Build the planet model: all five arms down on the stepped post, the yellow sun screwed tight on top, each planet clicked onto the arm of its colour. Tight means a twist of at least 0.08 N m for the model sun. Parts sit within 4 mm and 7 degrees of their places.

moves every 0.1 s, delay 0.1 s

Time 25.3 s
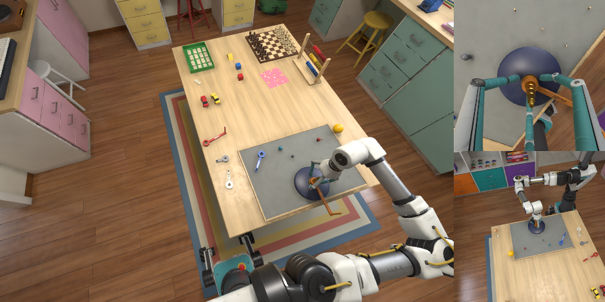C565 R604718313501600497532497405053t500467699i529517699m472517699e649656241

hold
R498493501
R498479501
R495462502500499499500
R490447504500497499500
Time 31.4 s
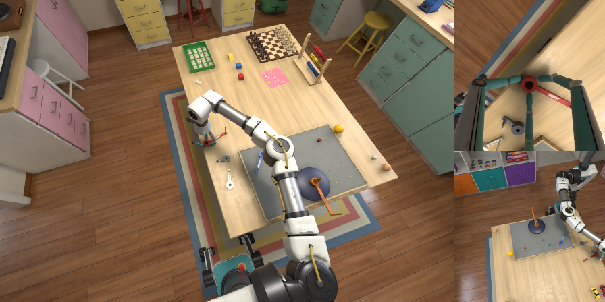C565 R471728370500600500585500553044t500472699i525514699m476514699e545654322

Rt500504500i496498500m504498500
Rt500503500i496498500m504498500
Rt500503500i496498500m504498500
R499495500t500501500i497498499m503498499
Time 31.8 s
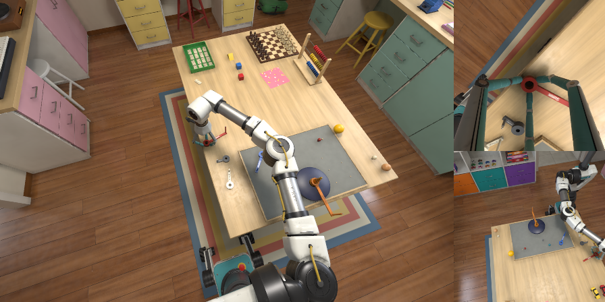C565 R471728370500600500585500553035t500475699i521512700m479512700e545654322

R501482500t500507499i490494497m510494497
R506466498500499500500t500512496i484491494m516490494
R514451494500497500500t500513496i483490494m517490494
R524445490500495500500
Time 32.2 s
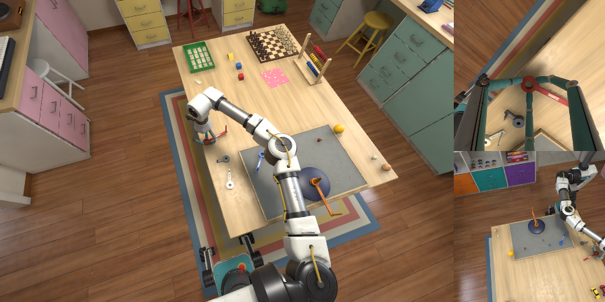C565 R473719369500600500584500554033t500477698i519511699m480512699e548649322

R535447485500493500500e545470499
R545454481500491500500
R552462477499490500500m516489494
R557469475499489499500
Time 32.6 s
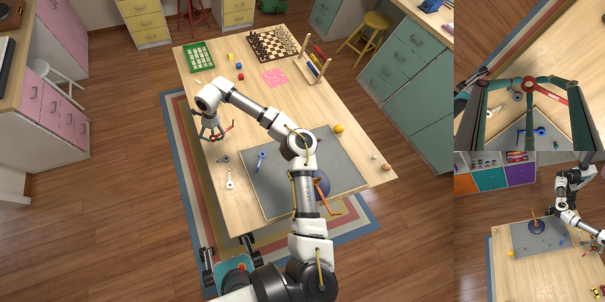C565 R489701363499600501578500562032t500477699i519511699m481512699e564641322

R559475474499489499500
R562481473499489499500
R563485473499488499500
R564489472499488499500
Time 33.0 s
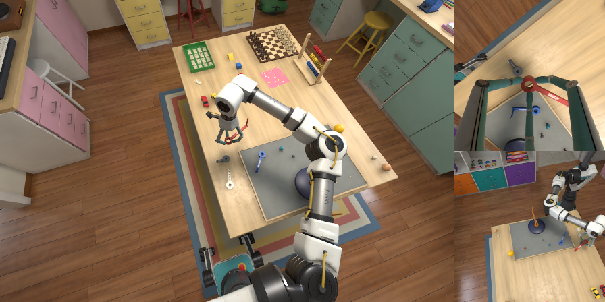C565 R509694354500600501569499572032t500477699i519511699m481512699e585639317

R563492472499488499500
R564495472498488499500
R564497472499488500500
R564498472499488499500e561505460
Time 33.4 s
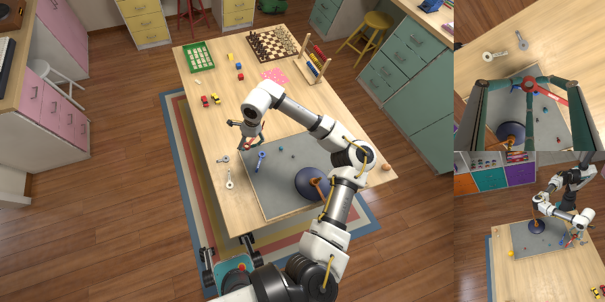C565 R530692344500600501559500581032t500477699i519511699m481512699e605640307

R565500471499487499500e559506456
R564500472499487499500e556507453
R564501472499488499500e555511449
R564502472499488499500e551510446
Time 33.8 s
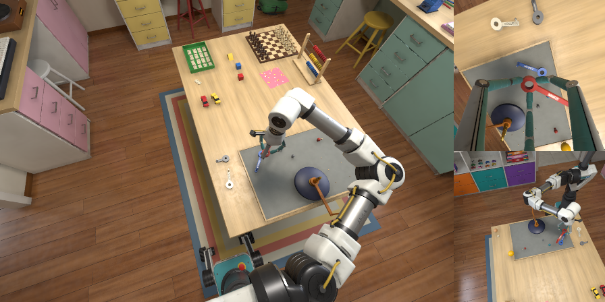C565 R549692336500600501548499588032t500477699i519511699m481512699e622643294

R564502471499488499500
R564502471499488499500
R565502472499488500500
R565502472499488500500
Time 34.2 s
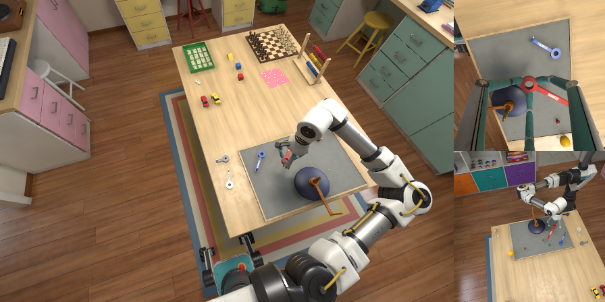C565 R570692327500600501536499593032t500477699i519511699m481512699e636646276

R565503472499488499500
R563503472499488499500
R562504473499488499500
R554505476499489499500
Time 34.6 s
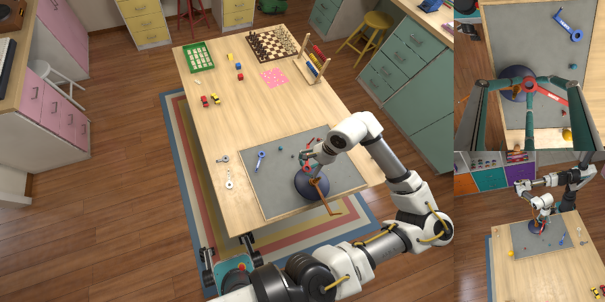C565 R594693316500600500521500598032t500477699i519511699m481512699e645651256

R543507481500491499500
R528507488
R515505494500497499500m516488494e504507479
Re502506489
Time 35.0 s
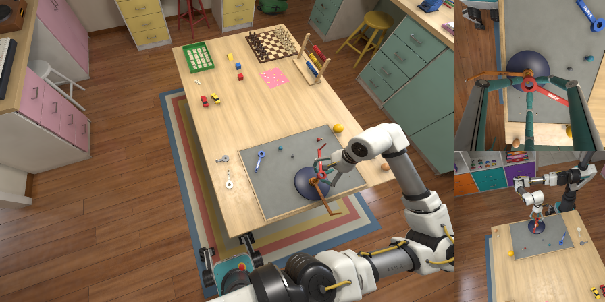C565 R604695312500600500514500599032t500477699i519511699m480511699e648653244

hold
hold
hold
hold
Ri485489495m516489494
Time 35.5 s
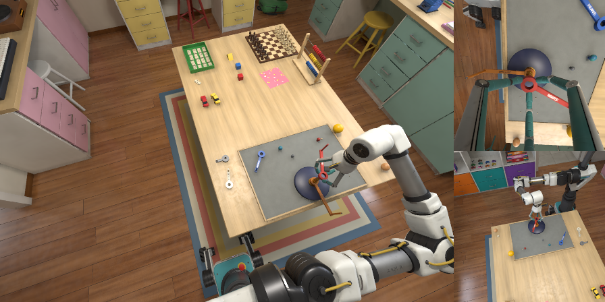C565 R604695312500600500514500599032t500477699i519511699m480511699e648654244

hold
hold
R499500501
hold
hold
